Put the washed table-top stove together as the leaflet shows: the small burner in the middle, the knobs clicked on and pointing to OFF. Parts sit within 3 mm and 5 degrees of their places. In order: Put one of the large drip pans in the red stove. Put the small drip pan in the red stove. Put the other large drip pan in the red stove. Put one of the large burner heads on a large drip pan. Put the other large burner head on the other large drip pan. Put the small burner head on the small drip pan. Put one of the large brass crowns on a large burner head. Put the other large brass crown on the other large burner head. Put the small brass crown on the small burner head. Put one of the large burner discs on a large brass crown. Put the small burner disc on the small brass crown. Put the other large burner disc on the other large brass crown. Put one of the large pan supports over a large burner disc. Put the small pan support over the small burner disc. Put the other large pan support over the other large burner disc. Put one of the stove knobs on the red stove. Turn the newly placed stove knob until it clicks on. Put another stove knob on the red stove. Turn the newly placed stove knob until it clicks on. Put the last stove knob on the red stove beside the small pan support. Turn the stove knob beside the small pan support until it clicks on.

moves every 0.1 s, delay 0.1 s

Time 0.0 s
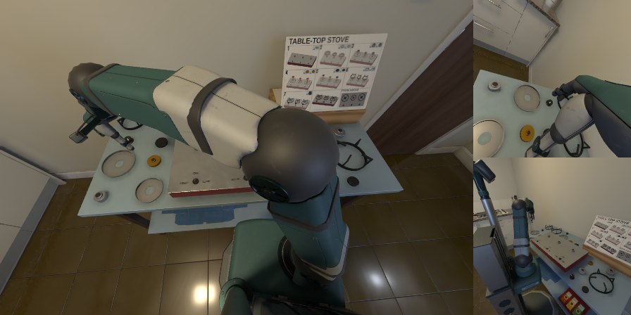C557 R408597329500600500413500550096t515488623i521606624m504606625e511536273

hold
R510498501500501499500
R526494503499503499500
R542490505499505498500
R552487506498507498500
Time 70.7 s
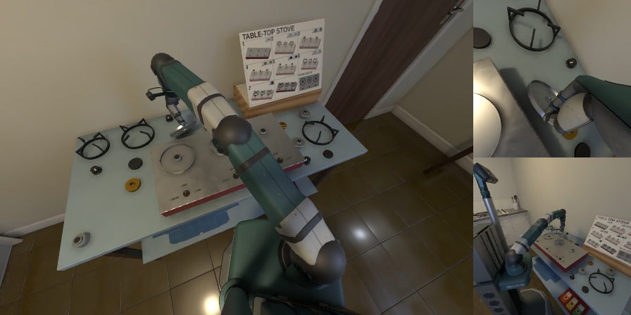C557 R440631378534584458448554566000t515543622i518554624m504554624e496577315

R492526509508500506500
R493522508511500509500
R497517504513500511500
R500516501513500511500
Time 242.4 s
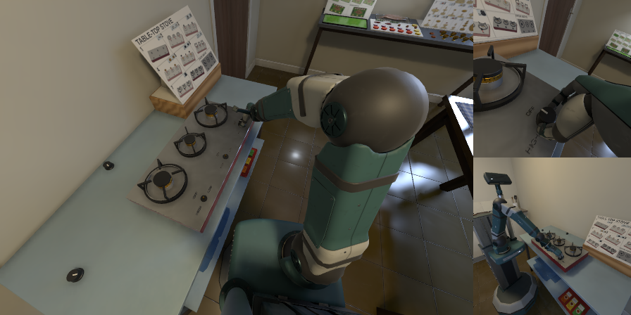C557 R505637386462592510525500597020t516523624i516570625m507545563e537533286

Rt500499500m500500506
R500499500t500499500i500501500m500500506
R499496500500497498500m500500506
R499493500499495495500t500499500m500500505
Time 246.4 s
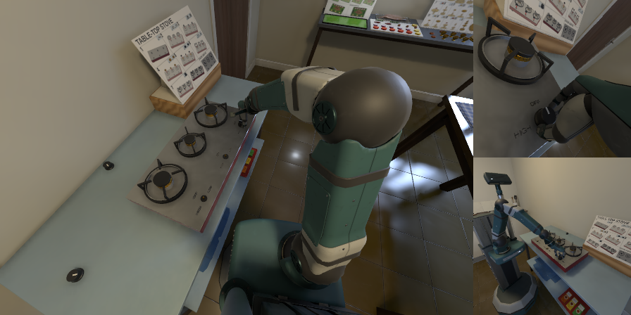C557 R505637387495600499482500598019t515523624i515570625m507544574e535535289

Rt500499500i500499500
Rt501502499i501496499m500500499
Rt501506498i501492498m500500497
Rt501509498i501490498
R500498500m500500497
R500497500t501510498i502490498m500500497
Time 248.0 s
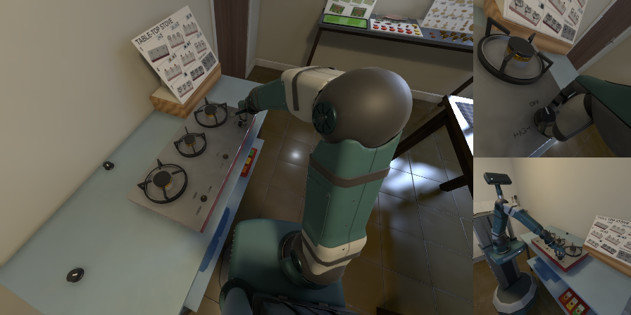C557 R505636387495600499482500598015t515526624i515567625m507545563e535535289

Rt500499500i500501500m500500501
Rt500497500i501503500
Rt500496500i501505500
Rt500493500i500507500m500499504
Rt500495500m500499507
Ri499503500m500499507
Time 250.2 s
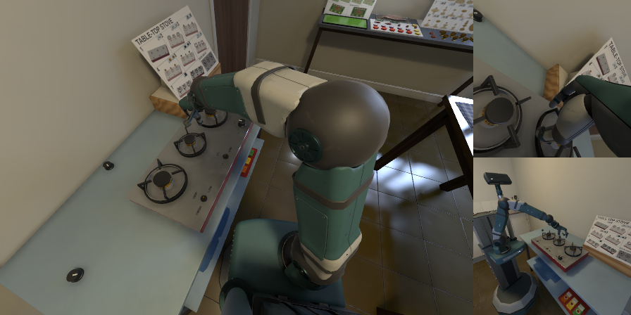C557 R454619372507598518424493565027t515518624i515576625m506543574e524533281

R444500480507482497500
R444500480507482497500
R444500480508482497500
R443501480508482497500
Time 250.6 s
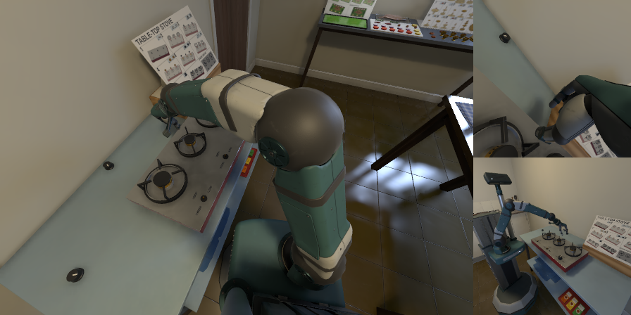C557 R431619365506596529410493543027t515518624i515576625m506543574e516537283

R444501480508483498500
R445501480508484498500
R445500481508484498500
R445500481508485498500
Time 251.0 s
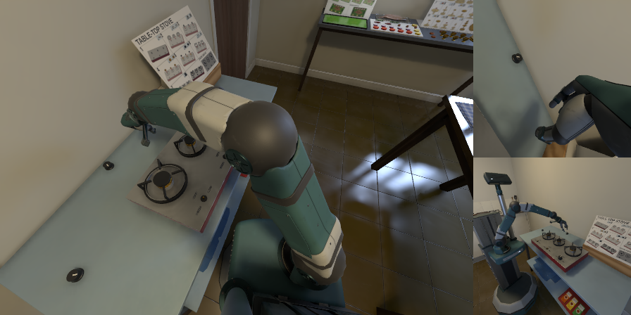C557 R408619358502591540402493519027t515518624i515576625m506543574e505542284

R445501480508485499500
R445501480508486499500
R446501481508486499500
R446503481509486499500
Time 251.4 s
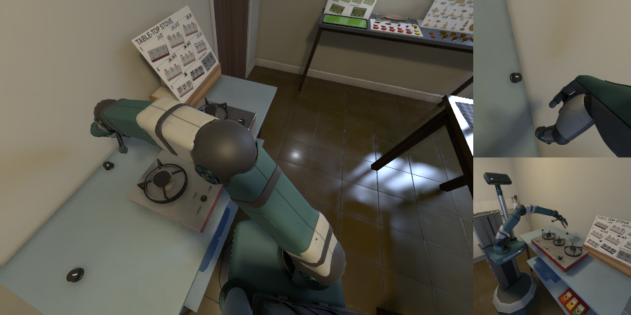C557 R386619351495587550400496497027t515518624i515576625m506543574e493551285

R447506481509486500500
R450516483508488500500
R456528485507490500500
R467542489506492500500
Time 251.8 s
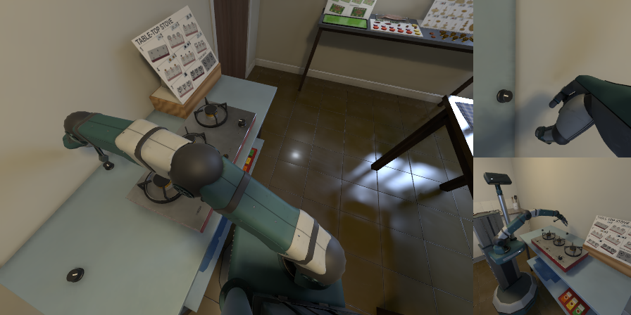C557 R364623345487581558402499479027t515518624i515576625m506543574e480566285

R479549492504495501500
R490549496502498501500
R496544498
R499536500
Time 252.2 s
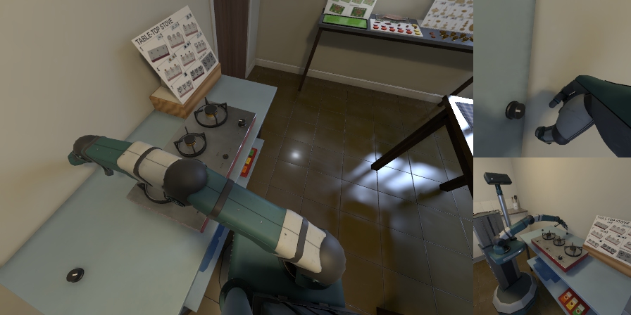C557 R356642342483578560404500473027t515518624i515576625m506543574e472580286

R500528500
R500516500
hold
hold
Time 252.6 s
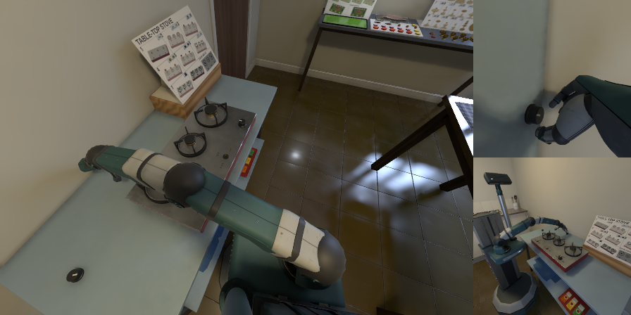C557 R356652342483578561404500473027t515518624i515576625m506543574e470585287

hold
R502506500
R502512500
R502514500
R501511500
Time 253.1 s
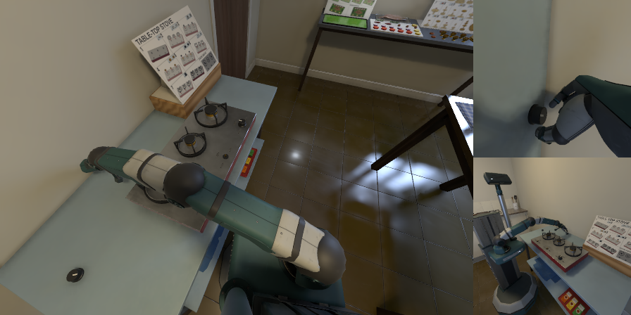C557 R357654342483578561404500473027t515518624i515576625m506543574e470586287

hold
R500502500
R500500500
hold
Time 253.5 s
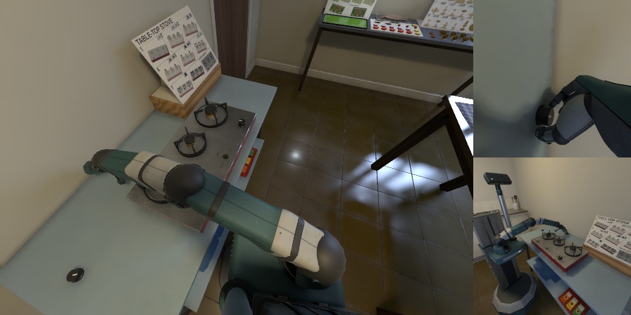C557 R357657342483578561404500473027t515518624i515576625m506543574e470587287

hold
R501499500t500504500i500495500m500500499
R501499499m500501500
Rt500512500i500488500
Rt500502500i500497500
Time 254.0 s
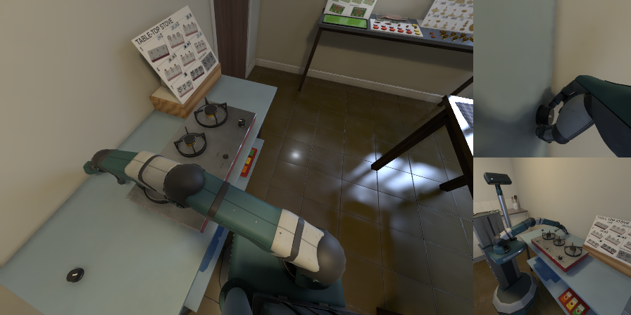C557 R357657342483578561404500473023t515520624i515573626m506543574e470587287

Rt500506499i500493498m500500498
Rt501509498i501490497m500500497
Rt501510498m500500497
R501498500t501510498m500500497
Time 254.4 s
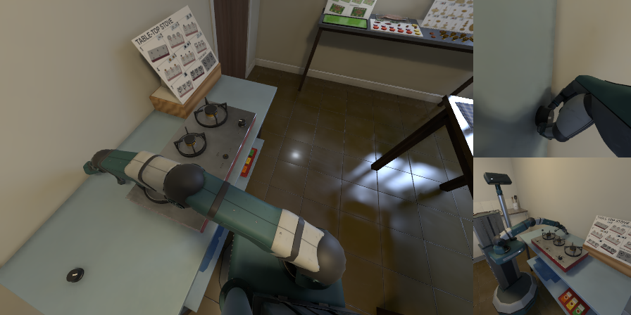C557 R357657342483578561404500473016t515525624i515567625m506544572e470587287

R503492501m500500497
R508483503m500500497
R520476508500502500500i501491498m500500497
R532471512500503500500
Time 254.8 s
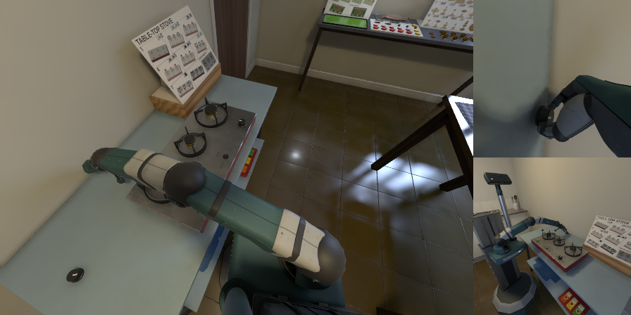C557 R358654342483577561404500473015t515525624i515567625m506544569e471583287

R540468515500504500500t500510498m500500497
R543466516500505500500
R544466518499505499500m500500497
R541468517499505499500
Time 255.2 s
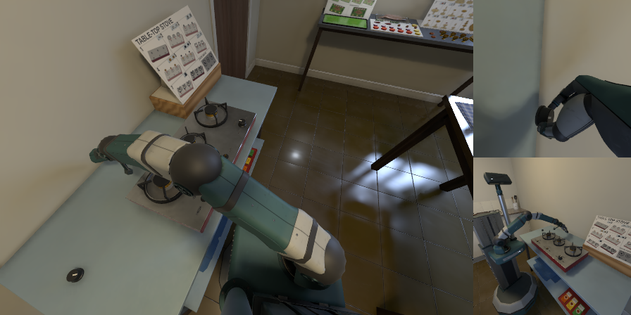C557 R373641348486577562402499478015t515525624i515567625m506544565e481565287

R536472515500505499500
R528478512500504500500
R517487507
hold
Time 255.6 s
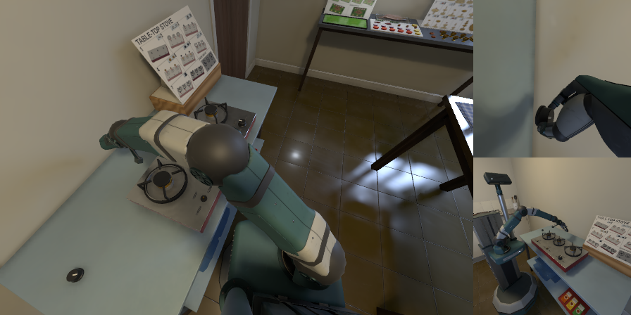C557 R388630353490577563401499484015t515525624i515567625m506544563e491553286

hold
hold
hold
hold
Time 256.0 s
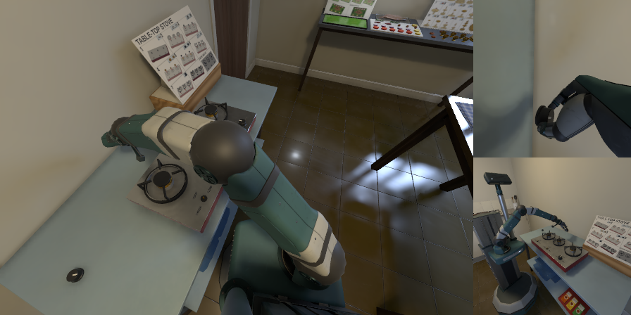C557 R389629354490577563401500485015t515525624i515567625m506544563e492552286

B497500500
B487500501
B472500502
R500499498 B458500503
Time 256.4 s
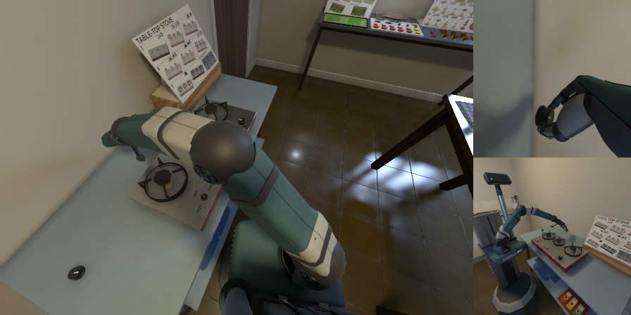C557 R389629353490578562401500485015t515525624i515567625m506544563e492552286

B447500504
B440500505
B436500505
B438500505
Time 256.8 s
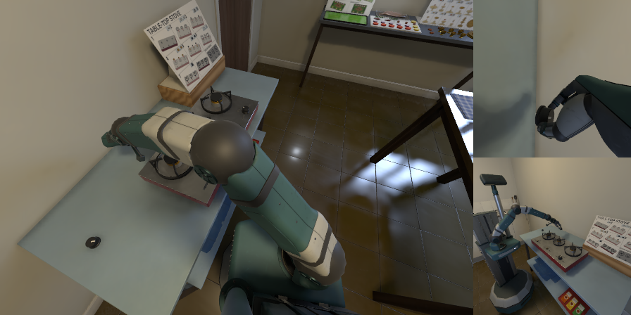C557 R389629354490577563401500485015t515525624i515567625m506544563e493552289

B444500505
B453500504
B465500503
B479500502
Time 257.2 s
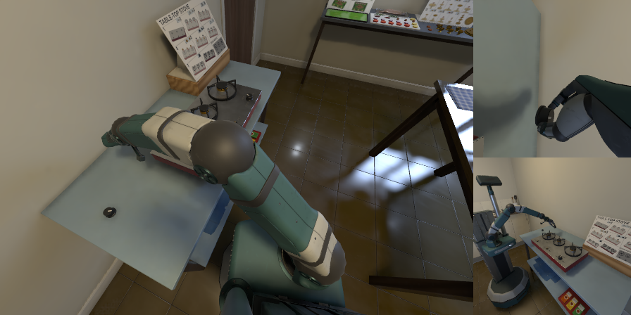C557 R389629354490577563401500485015t515525624i515567625m506544563e493552288

hold
hold
hold
hold
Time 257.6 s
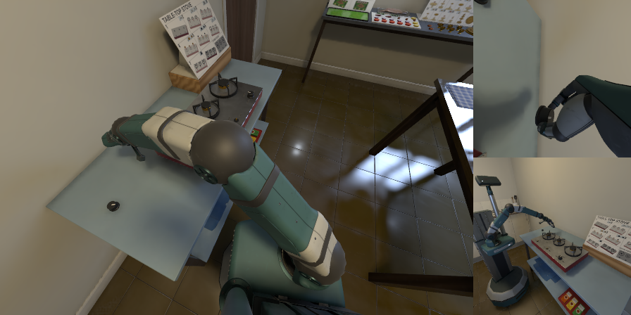C557 R389629354490577563401500485015t515525624i515567625m506544563e492552285

hold
hold
R512498493
R525495484
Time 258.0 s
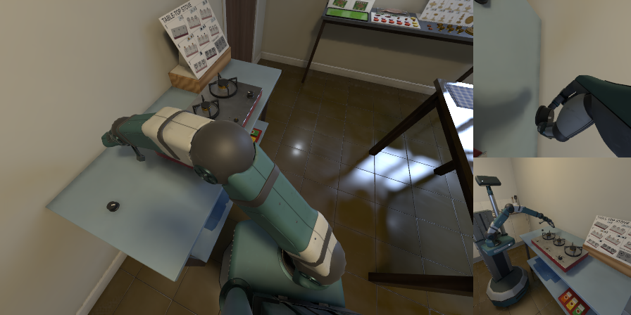C557 R390629354490577563401500485015t515525624i515567625m506544563e492552286

R537492477
R544492475
R548493475
R551492476499501499500
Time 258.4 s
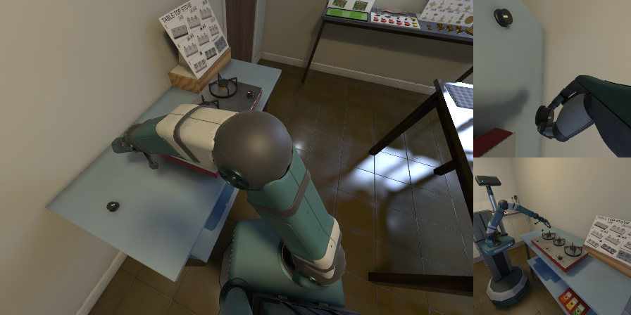C557 R405626344490577563401499485015t515525624i515567625m506544563e503542279

R552493478499502499500
R553495481
R555497486500503499500
R556498491499505499500
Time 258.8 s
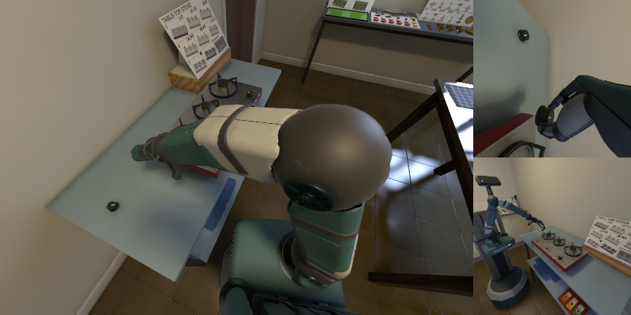C557 R426624335491577563401499487015t515525624i515567625m506544563e518532270

R557500498499507499500
R557502504499508499500
R554505514500510499500
R552508522500512499500
